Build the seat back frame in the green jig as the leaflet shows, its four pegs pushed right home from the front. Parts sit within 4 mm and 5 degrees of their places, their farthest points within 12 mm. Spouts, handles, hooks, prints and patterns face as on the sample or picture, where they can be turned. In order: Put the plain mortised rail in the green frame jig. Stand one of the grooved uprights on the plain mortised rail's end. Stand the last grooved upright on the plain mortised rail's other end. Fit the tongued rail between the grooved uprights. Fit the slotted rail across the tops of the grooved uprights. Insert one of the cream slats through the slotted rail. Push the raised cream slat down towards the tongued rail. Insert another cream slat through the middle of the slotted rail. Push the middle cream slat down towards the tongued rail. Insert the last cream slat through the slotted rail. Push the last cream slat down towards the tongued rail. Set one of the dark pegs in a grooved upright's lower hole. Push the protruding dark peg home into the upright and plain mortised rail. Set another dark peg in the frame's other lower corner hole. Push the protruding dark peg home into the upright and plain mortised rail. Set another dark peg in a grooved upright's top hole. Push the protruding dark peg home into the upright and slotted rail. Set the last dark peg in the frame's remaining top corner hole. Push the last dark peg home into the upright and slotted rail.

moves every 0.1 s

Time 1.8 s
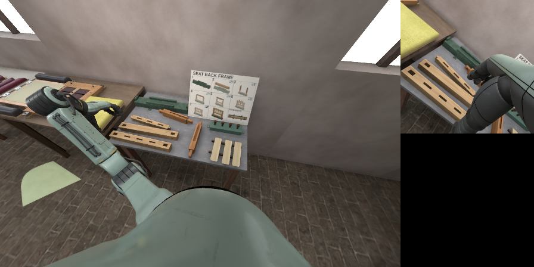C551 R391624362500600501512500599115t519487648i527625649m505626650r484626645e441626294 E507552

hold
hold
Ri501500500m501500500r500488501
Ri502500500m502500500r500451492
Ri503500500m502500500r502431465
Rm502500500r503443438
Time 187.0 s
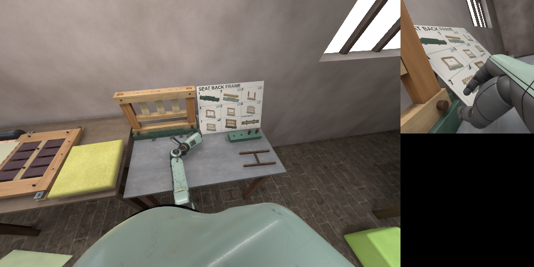C550 R497690412500547588593468517018t518531648i521583652m508553587r487549578e490664273 E460550

R525498501490496492500t501494501m500500503
R528497502489496492500t501499501m500500502
R529496502488496491500t501501501
R529496503488496491500
R529496504488496491500t500501500
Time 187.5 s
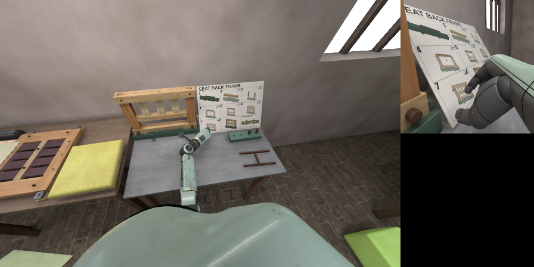C550 R512690413503565576585459532021t519528649i520585651m508553589r487548580e495665272 E460550

R529496505489496492500t500501500
R528496504489496492500
R529497504488496492500
R529496504488496492500t500501500
R530495504487495492500
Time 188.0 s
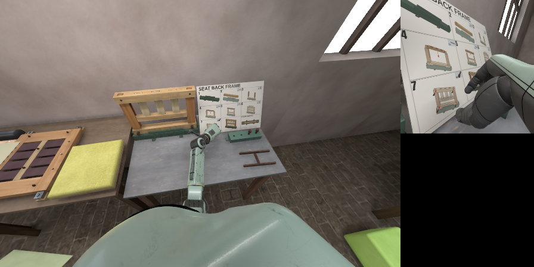C550 R528689415508579560575456549020t519529649i520585651m508553589r487548580e499663276 E460550

R530495504487495492500
R531495505487495492500
R533496504486494492500
R534494504486493491500
R535494504486492491500
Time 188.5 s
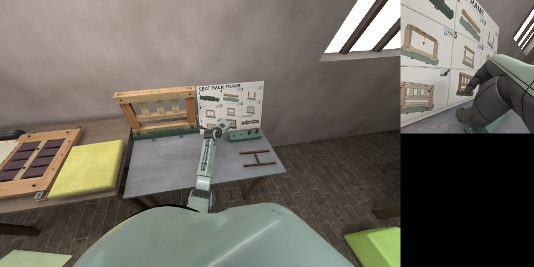C550 R547686417516590540561460568020t519530649i520585651m508553589r487548580e506659286 E460550

R536494504485492492500
R537494503485492492500
R537493503486491492500
R537493502486491492500
R538493502486490493500
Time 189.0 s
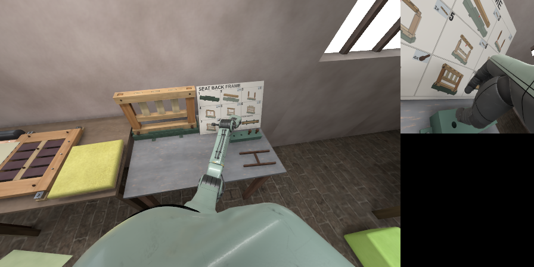C550 R568683418525595517543473586020t519530649i520585651m508553589r487548580e516650298 E460550

R538494501487489493500
R540493501487489493500
R540493500488489493500
R538493500489489493500
R534496499490489494500
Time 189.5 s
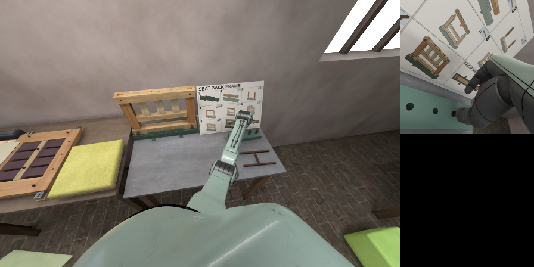C550 R589680417535594501521491597020t519530649i520585651m508553589r487548580e529638308 E460550

R527497499492491495500
R520499499493493495500
R511501500495495496500
R505502500497497497500
R502502499
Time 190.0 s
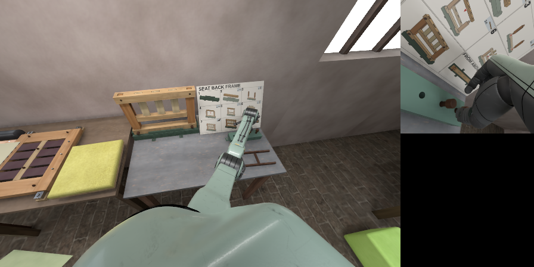C550 R597680417542591496511500599020t519530649i520585651m508553589r487548580e535630312 E460550

hold
hold
hold
R500506500
R501513500
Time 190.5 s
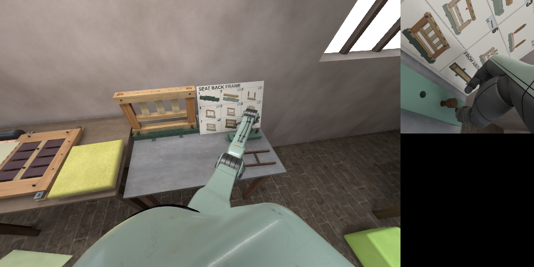C550 R598682417542591496511500599020t519530649i520585651m508553589r487548580e535630312 E460550

R502517500
R502517500
R502516499500500500500
R501513499
R501507500
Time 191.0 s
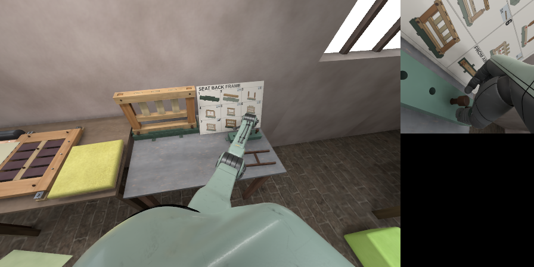C550 R599691417542591495511500599020t519530649i520585651m508553589r487548580e536629313 E460550

hold
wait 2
Rt500501500i499499500
Rt500505500i500495500
Rt500508500i500492500
Rt500510500i501490500
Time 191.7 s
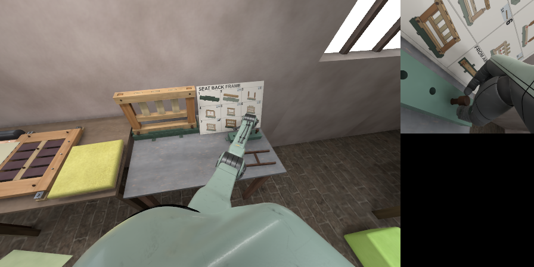C550 R599691417542591496511500599011t519536649i520579651m508553589r487548580e536629313 E460550

Rt500502500i500498500
Rt501507498i502493498m500500498r500500498
Rt501512496i502487496m500500496r500500496
Rt502516495i503483495
R499499500m500500496r500500496
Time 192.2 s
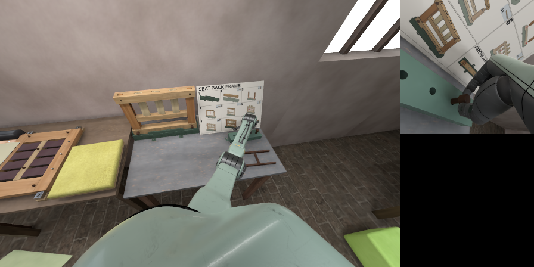C550 R599691417542591496511500599004t520540648i522574650m508553585r487548576e536629313 E460550

R499494500m500500496r500500497
R500488500m500500496r500500497
R500484500m500500496r500501497
R500483499m500500496r500501497
R498484499501500500500i502484495m500500497r500501497
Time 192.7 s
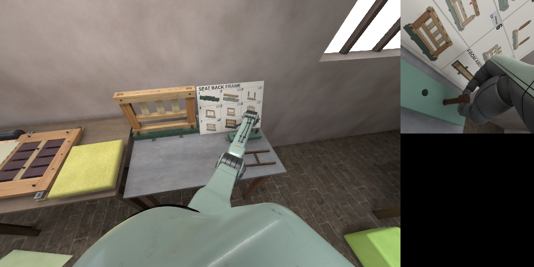C550 R599684417542591496511499599004t520540648i522574650m508553579r487549571e536630312 E460550

R495485499503500500500m500500497r500501497
R484487498504501499500
R473487498505502499500i501484495m500501498r500501498
R462487497506502499500
R454486497507503499500
